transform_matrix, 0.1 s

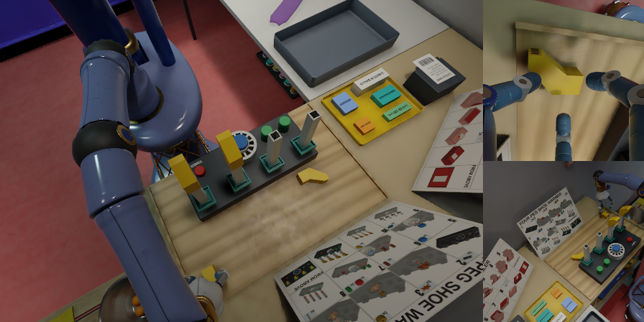R 644 -40 84, -24 -1 -97, -92 34 22, 54, tips 0 -35 147, 30 17 146, -31 18 146. Base. Camera 659 95 726, -37 14 -92, 48 87 -6
matrix: -0.327 -0.915 -0.237 0.644 -0.941 0.338 -0.009 -0.040 0.088 0.220 -0.972 0.084; gripper: 0.054; thumb: 0.000 -0.035 0.147; index: 0.030 0.017 0.146; middle: -0.031 0.018 0.146
base: 0.000 0.000 0.000

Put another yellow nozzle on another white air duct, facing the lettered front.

matrix: -0.327 -0.918 -0.225 0.656 -0.941 0.337 -0.008 -0.036 0.084 0.209 -0.974 0.070
